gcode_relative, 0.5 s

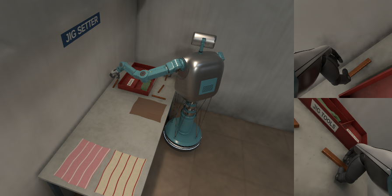R 421 97 4, 0 0 -100, 61 79 0, 15, tips 17 25 106, 17 68 108, 6 43 74. L 474 701 76, 0 -1 -100, -57 -82 1, 15, tips 17 -26 106, 17 -68 108, 6 -44 74. Base. Camera -1171 1111 1292, 67 -33 -66, -39 -92 6

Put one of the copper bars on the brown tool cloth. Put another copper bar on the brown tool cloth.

T1 G91 G1 X0.3 Y-0.1 Z-1.5 A0.0 B0.0 C0.0 S15.5
T2 G91 G1 X2.3 Y1.2 Z-2.4 A0.1 B0.2 C0.0 S14.5
